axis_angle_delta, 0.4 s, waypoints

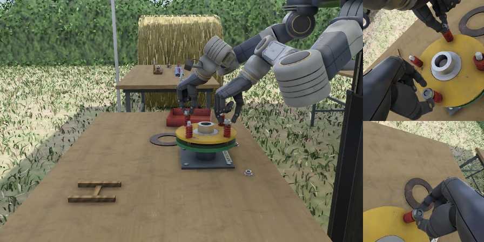R 501 -60 157, 0 -1 -100, 70 -71 0, 4, tips 11 33 124, 16 59 125, 7 45 64, -10 43 57, -22 42 52. L 384 61 158, 0 0 -100, -100 10 0, 14, tips 15 -26 124, 15 -67 125, 6 -43 74, -10 -40 66, -22 -39 60. Base. Camera 552 992 424, -3 -96 -28, -100 3 -1

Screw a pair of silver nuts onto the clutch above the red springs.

right position: 0.2 0.4 0.0; rotation: 0.66 0.16 -0.73 0.4; gripper: 0.0; thumb: 0.8 1.1 -0.3; index: 0.1 -1.1 -0.3; middle: 0.0 0.0 -0.1; ring: 0.0 0.0 0.0; little: 0.0 0.0 -0.1
left position: 0.1 0.2 -0.1; rotation: 0.35 0.08 -0.93 0.9; gripper: 1.0; thumb: 0.0 -0.4 0.0; index: 0.0 0.4 0.0; middle: 0.0 0.0 0.0; ring: 0.0 0.0 0.0; little: 0.0 0.0 0.0
base: 0.0 0.0 0.0
